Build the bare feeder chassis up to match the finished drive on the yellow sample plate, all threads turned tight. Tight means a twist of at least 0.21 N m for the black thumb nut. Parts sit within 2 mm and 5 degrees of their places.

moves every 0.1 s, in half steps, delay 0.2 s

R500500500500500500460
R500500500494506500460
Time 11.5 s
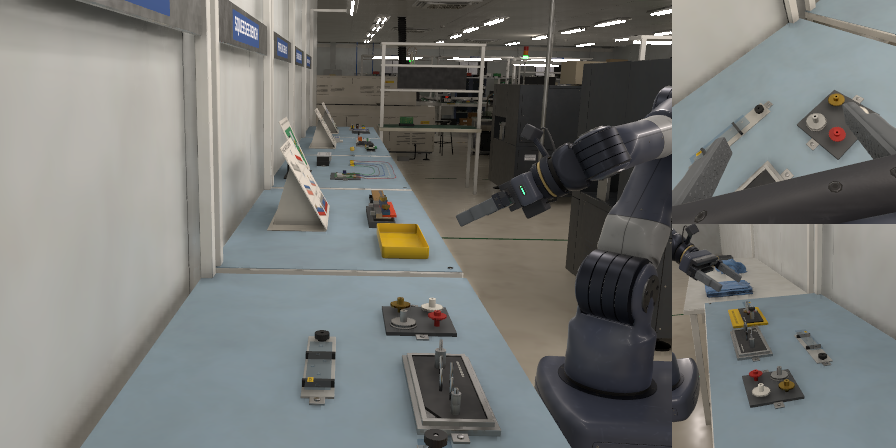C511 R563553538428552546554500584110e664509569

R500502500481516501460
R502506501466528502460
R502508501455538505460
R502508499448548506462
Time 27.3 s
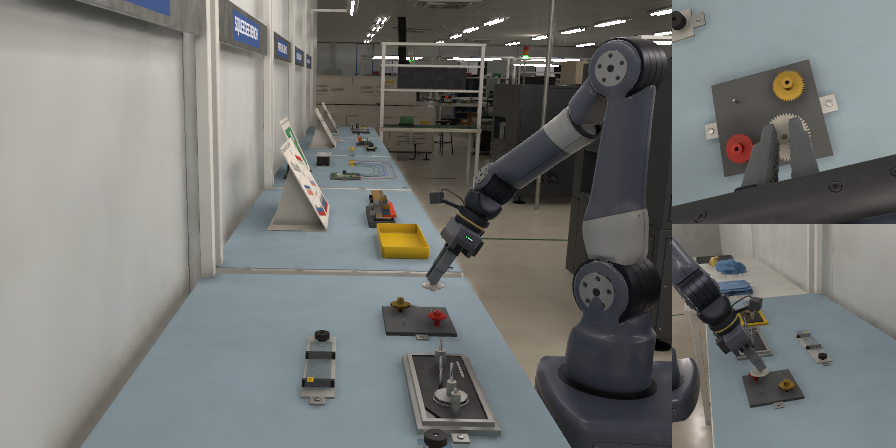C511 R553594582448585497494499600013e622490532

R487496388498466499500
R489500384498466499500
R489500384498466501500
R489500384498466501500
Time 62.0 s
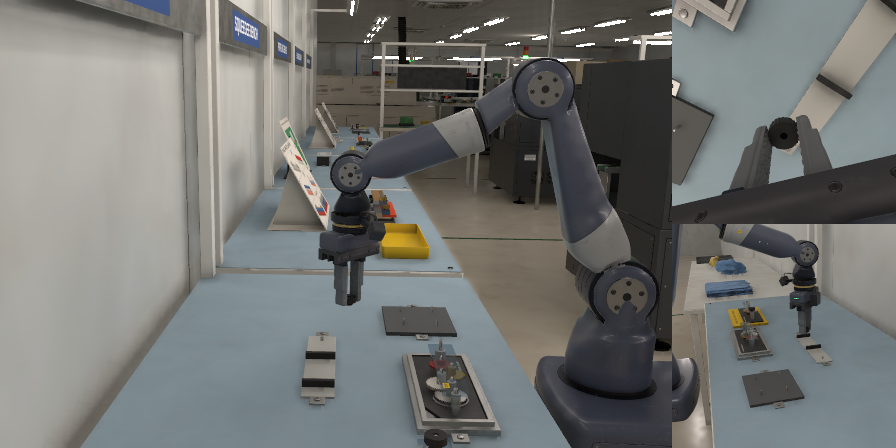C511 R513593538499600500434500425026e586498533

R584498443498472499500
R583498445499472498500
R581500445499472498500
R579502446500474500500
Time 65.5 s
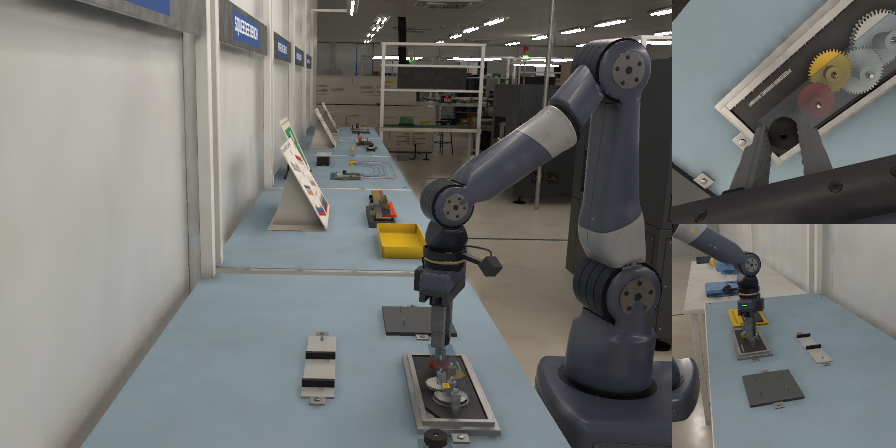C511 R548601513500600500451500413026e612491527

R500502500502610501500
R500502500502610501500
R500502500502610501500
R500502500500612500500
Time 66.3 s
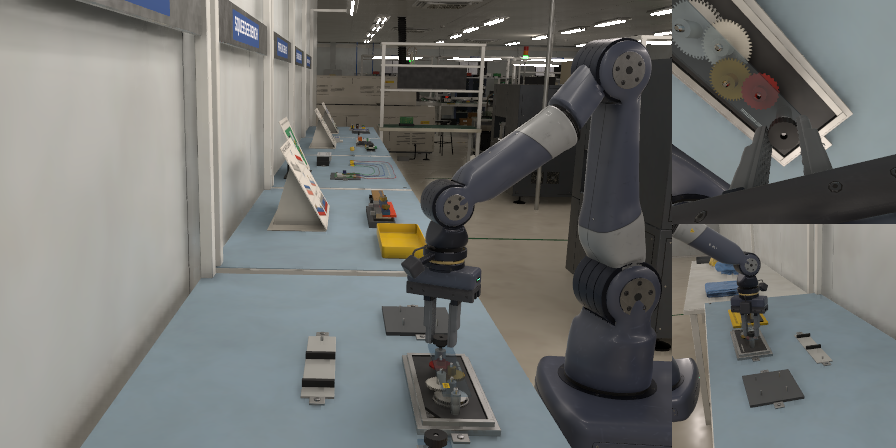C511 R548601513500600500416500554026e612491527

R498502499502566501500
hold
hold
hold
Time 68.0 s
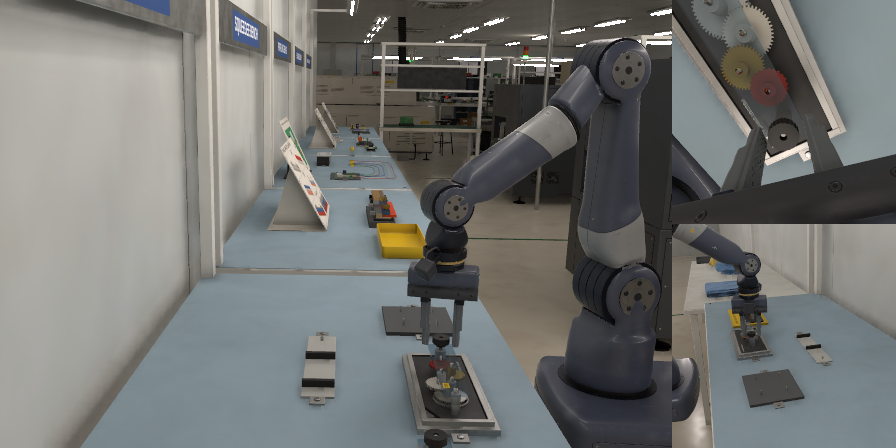C511 R548602513500600500400500499037e612491527

R502498501500390500500
R501498502500390500500
R501500502500388500500
R500500500500388500500
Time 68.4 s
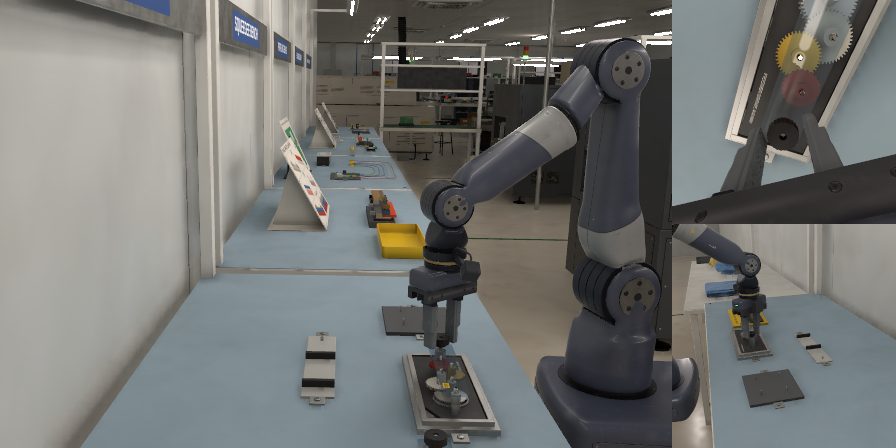C511 R548602513500600500426500433037e612491527

R500500500500388500500
R499498502498390499500
R501498502498390499500
R502500501500388500500
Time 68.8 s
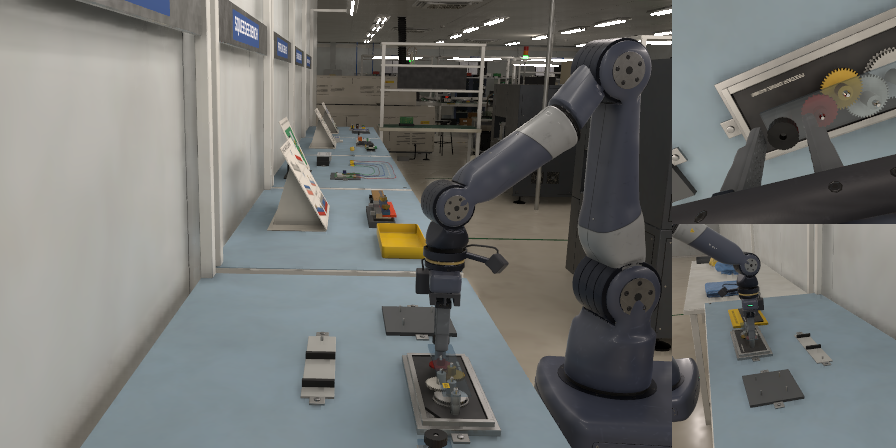C511 R548602513500600500501500400037e612491527

R502500501500388500500
R500500500500388500500
R499498502500390500500
R502498501500390500500
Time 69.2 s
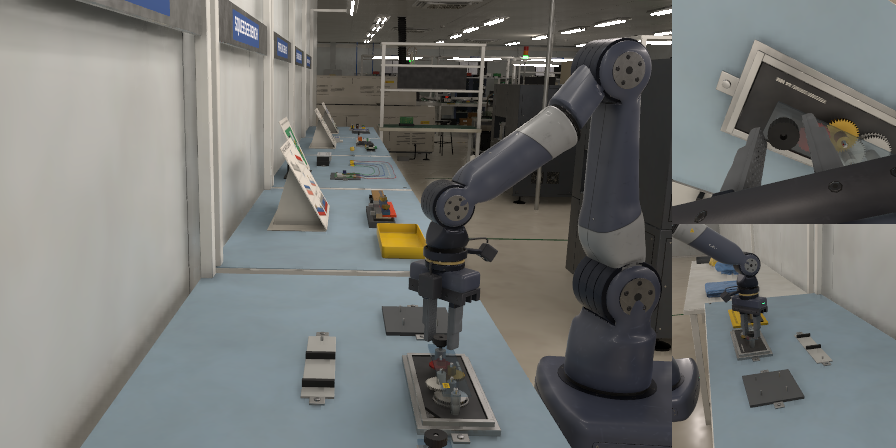C511 R548602513500600500574500433037e612491527

R502500501500390500500
R502500501500388500500
R499500502498390499500
R499498502498388499500
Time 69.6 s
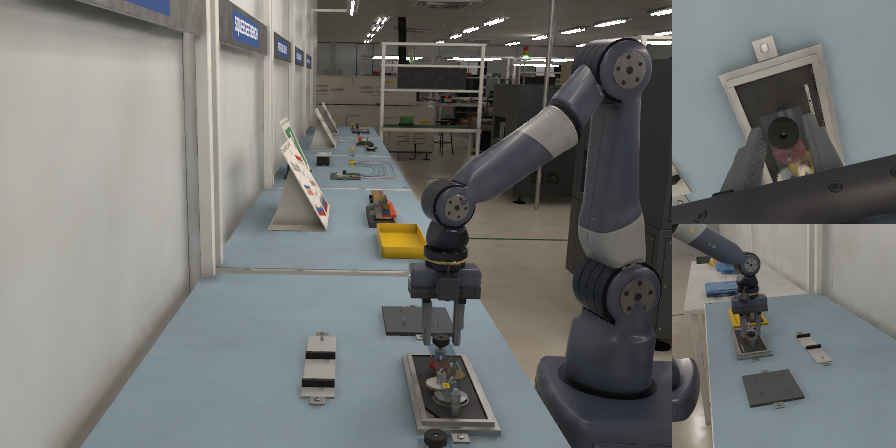C511 R548602513500600500599500511037e612491527

R501498502500390500500
R502498501500390500500
R502500501500388500500
R500500500498414499500
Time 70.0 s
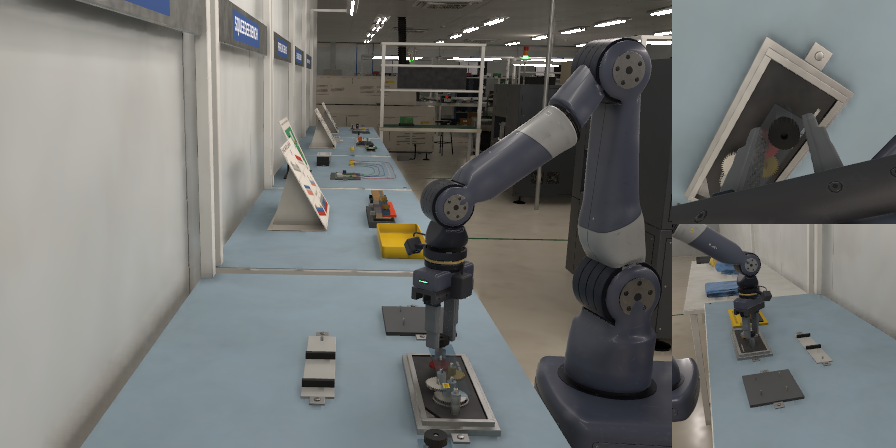C511 R548601513500600500559500580037e612491527

R500500500498460499500
R499500502500490500500
hold
hold
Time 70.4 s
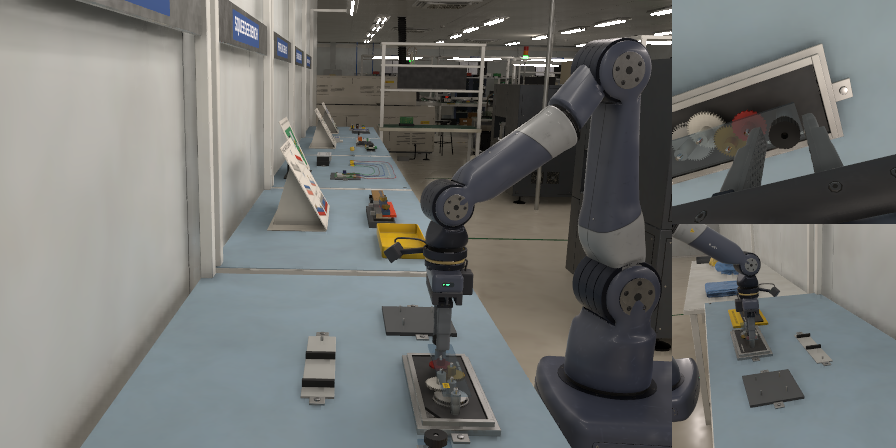C511 R548601513500600500503500600037e612491527

R502498501500500500463
hold
hold
hold
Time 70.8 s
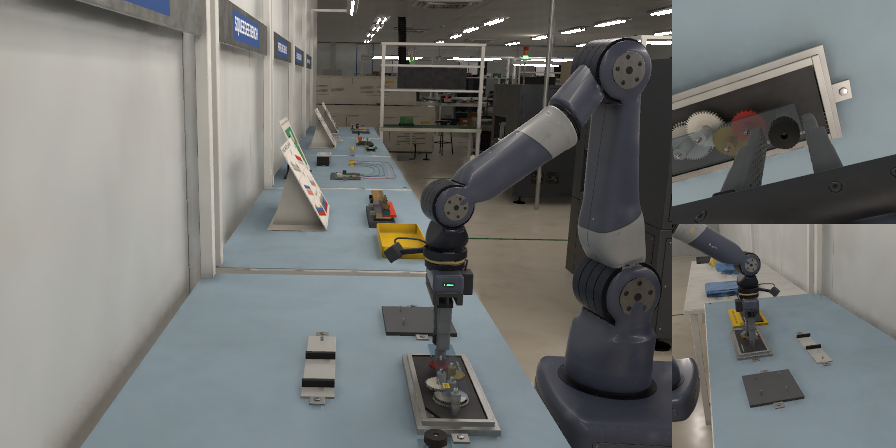C511 R548601513500600500502500600032e612491527

hold
hold
R500500500500526500500
R500500500500570500500
R499500502500600500500
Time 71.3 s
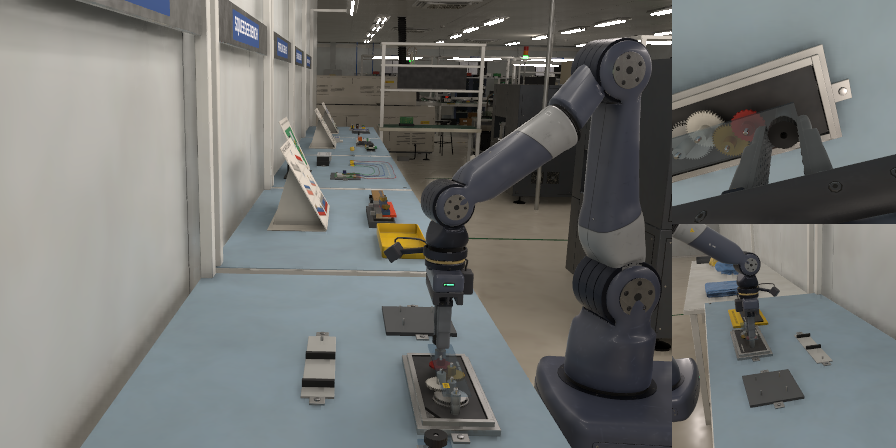C511 R548601513500600500505500600027e612491527

R499500502502608501500
R501500502502610501500
R501500502502612501500
R501500502502612501500
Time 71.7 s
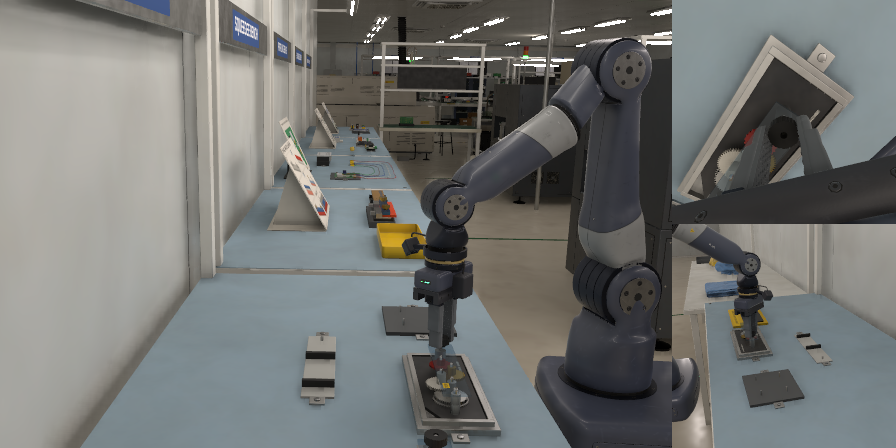C511 R548601513500600500570500571027e612491527

R501500502502610501500
R501500502502612501500
R501500502502608499500
R502500501502610499500
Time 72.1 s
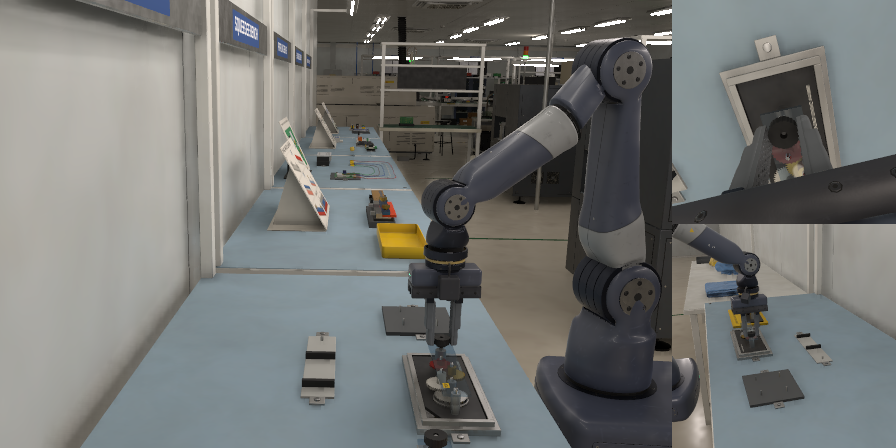C511 R548601513500600500600500495027e612491527

R502500501502610501500
R504500501500612500500
R504500501500612500500
R504500501502612501500
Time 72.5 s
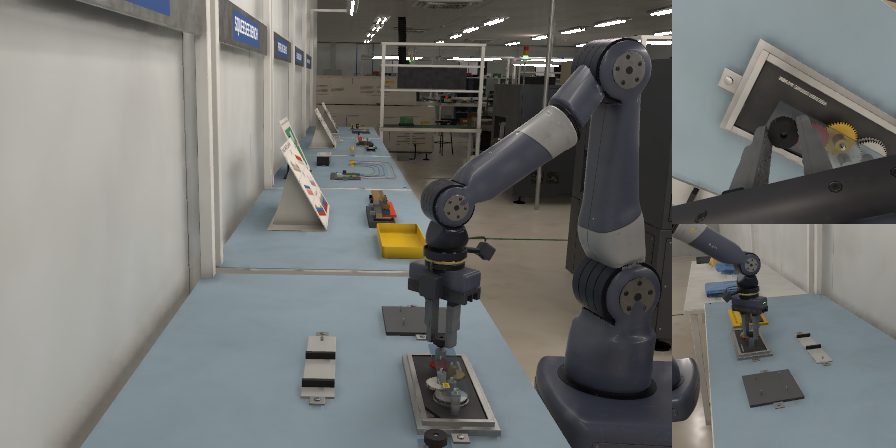C511 R548601513500600500564500423027e612491527

R504502501502612499500
R502502499502612499500
R502500499502610501500
R502500499502610501500
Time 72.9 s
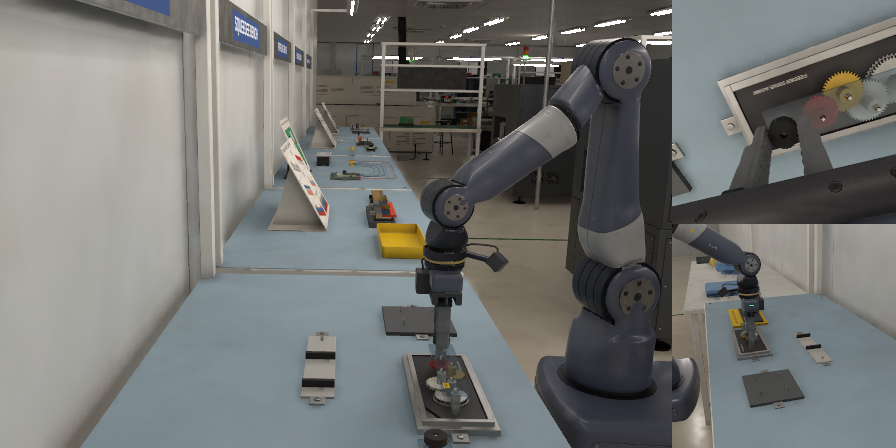C511 R548601513501600500484500401027e612491527

R502500499500612500500
R502500499500610500500
R502500499500610500500
R502500499500612500500
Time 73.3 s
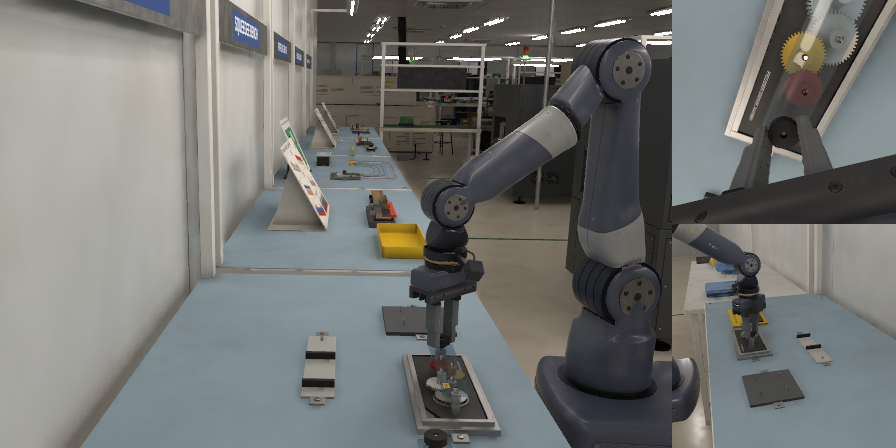C511 R548602513500600500417500445027e612491527

R501500498500614500500
R501500498500614500500
R501500498500610500500
R501500498502610501500
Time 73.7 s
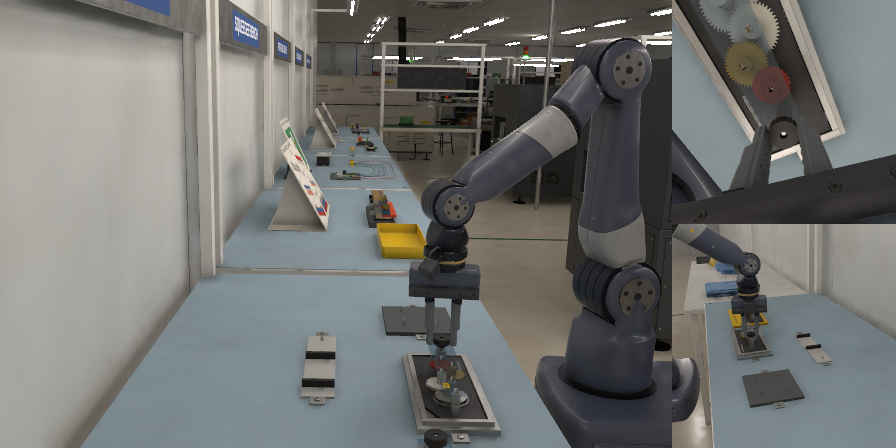C511 R548602513500600500403500525027e612491527

R501502498502612501500
R499502498500586500500
R498500499500540500500
R498500499500510500500
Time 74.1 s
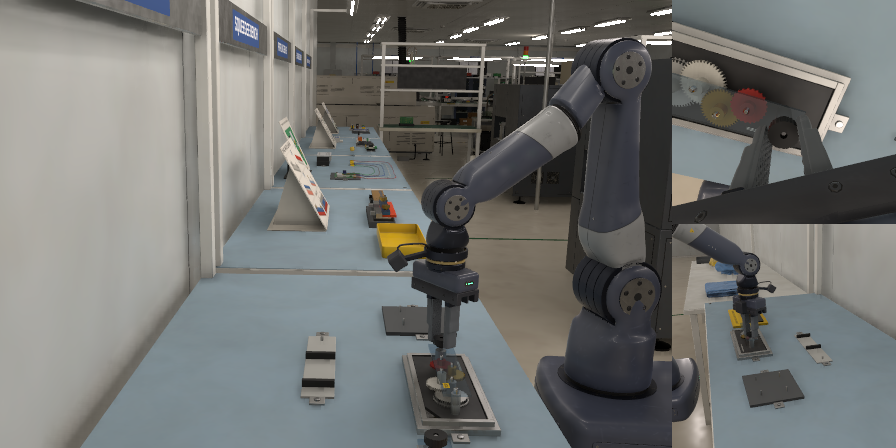C511 R548602513500600500452500588027e612491527

hold
hold
R500500500500500500510
hold
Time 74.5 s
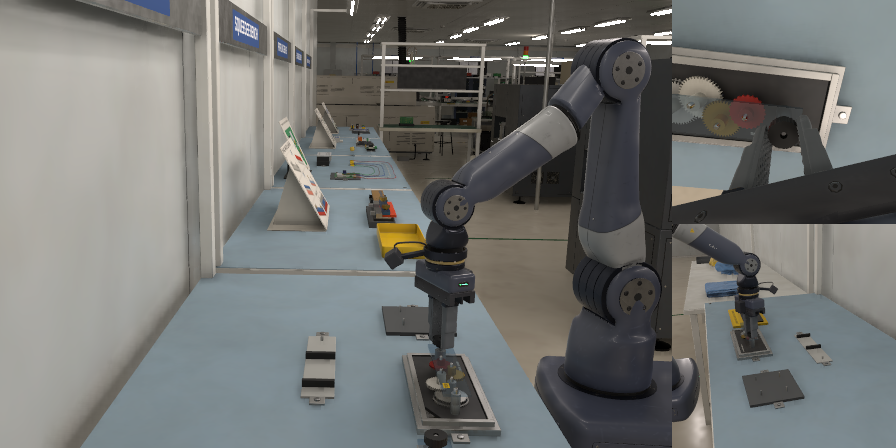C511 R548602513500600500461500592027e612491527

hold
hold
R500500500500474500500
R502500501500430500500
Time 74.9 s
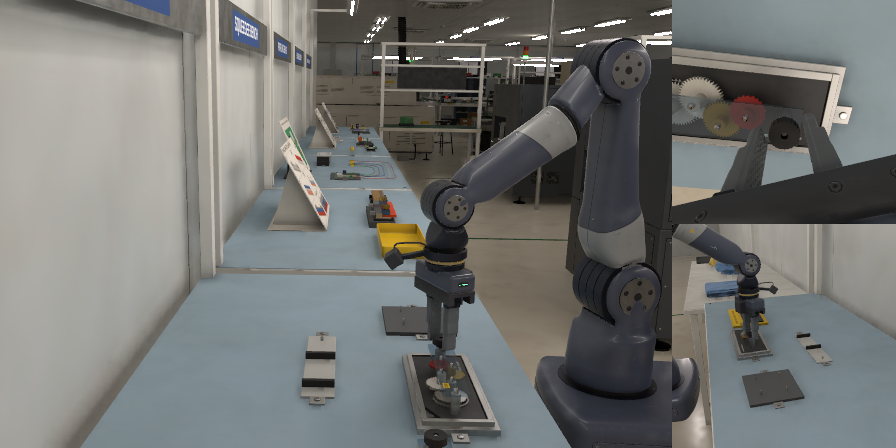C511 R548602513500600500461500592037e612491527

R502500501498400499500
R502500501498390499500
R499498502498388499500
R499498502498390499500
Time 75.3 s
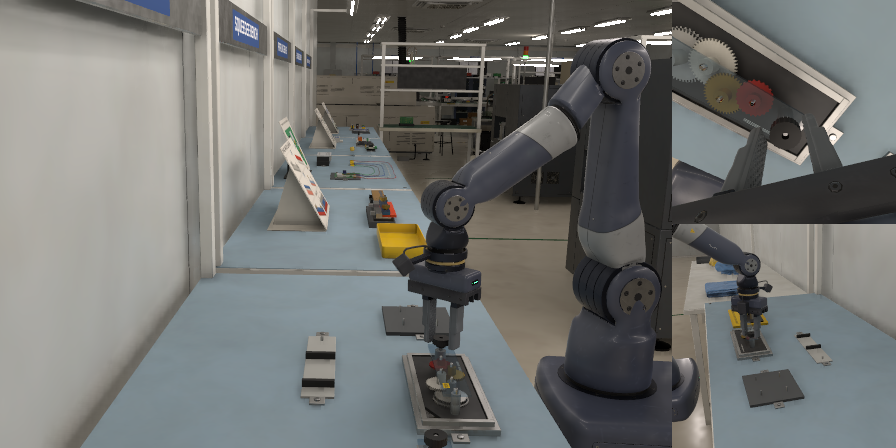C511 R548602513501600500419501558037e612491527

R499500502498390499500
R502500501500388500500
R502500501500390500500
R502498501498388499500
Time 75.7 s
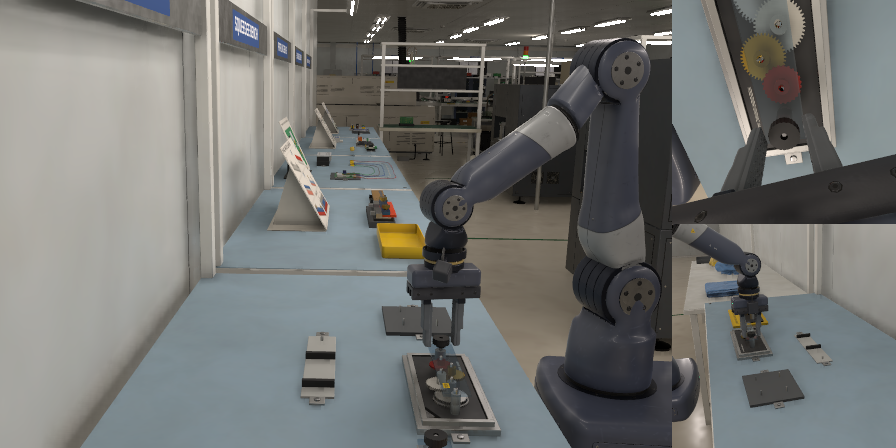C511 R548602513501600500402501479037e611491527

R499498502498388499500
R499498502498390499500
R500500500498388499500
R502500501500386500500
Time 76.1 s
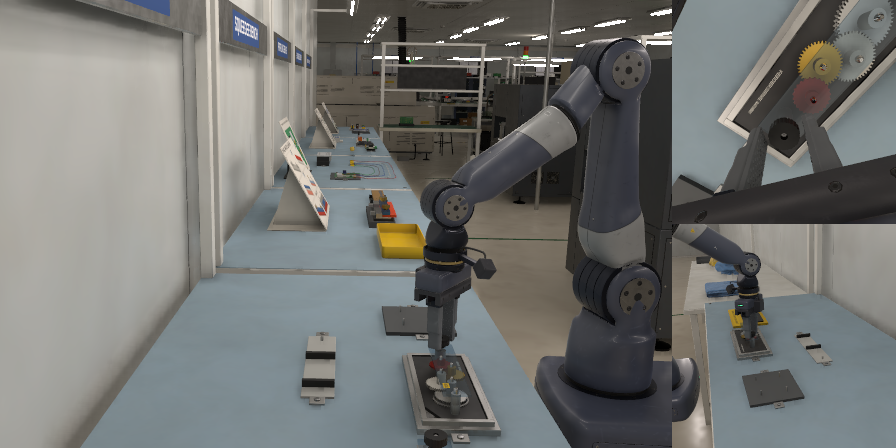C511 R548602513501600500450501414037e612491527

R501500502500388500500
R499500502498390499500
R500500500498388499500
R500498500500388500500
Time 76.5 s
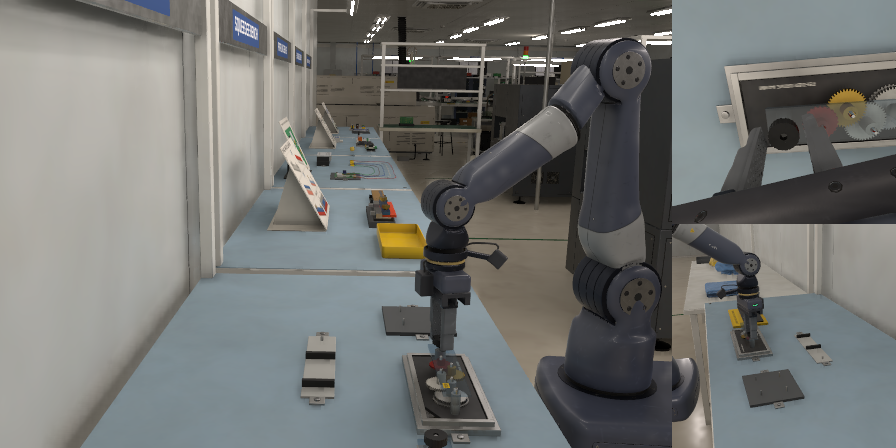C511 R548602513501600501531500405037e612491527

R502498501500388500500
R501498502498390499500
R499500502498390499500
R499500502500388500500
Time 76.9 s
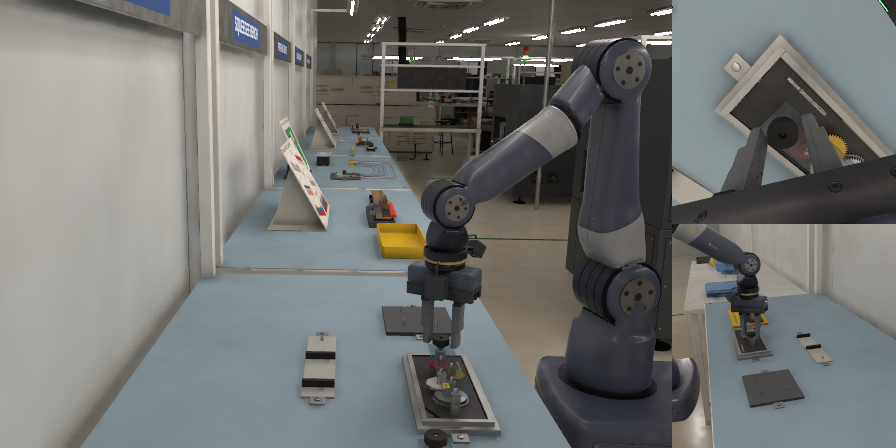C511 R548602513500600501591500459037e612491527

R500500500500388500500
R502498501498388499500
R502498501498388499500
R499500502500390500500
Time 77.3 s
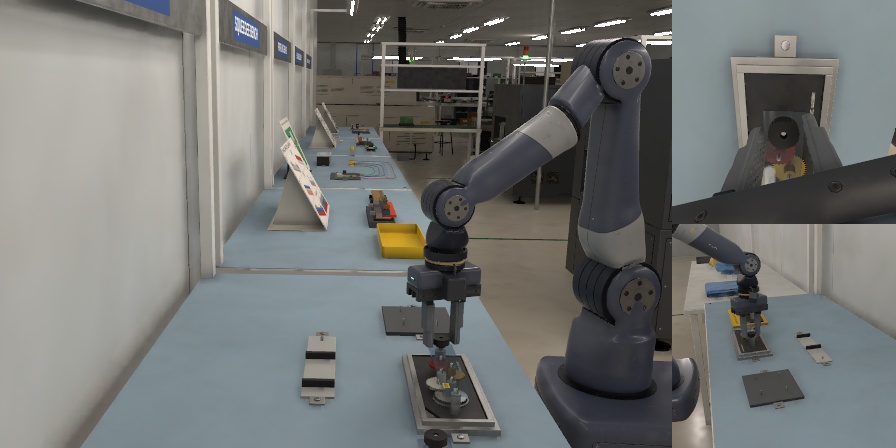C511 R548602513500600501591499541037e612491527

R500500500500390500500
R500498500498388499500
R502498501498412499500
R501500502500458500500
